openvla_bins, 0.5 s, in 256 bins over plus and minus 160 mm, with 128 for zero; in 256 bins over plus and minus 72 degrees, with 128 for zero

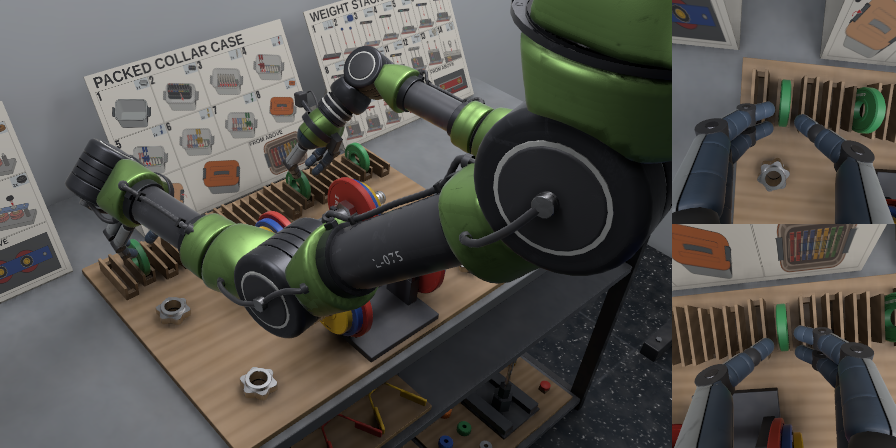R -56 -104 1367, -28 54 79, 76 -38 53, 21, tips 0 -19 146, 12 19 147, -12 19 147. L -317 28 1185, -28 54 79, 76 -38 53, 21, tips 0 20 145, 12 -18 146, -12 -18 146. Base. Camera 870, 4 -78 -62

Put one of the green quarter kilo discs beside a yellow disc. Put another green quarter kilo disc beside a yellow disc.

125 135 139 128 128 128 21 128 132 128 128 124 128 128 124 128 124 135 139 128 128 128 24 128 125 128 128 133 128 128 131 128 128 128 128
